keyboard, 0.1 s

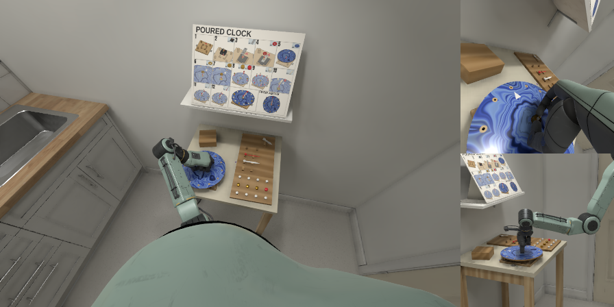R -135 779 495, 5 100 2, 97 -5 24, 5, tips 23 38 128, 24 70 131, 8 55 76, -13 52 68. Base. Head -17 53. Camera 822, 0 80 61, 100 0 0

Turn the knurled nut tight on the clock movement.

> x5
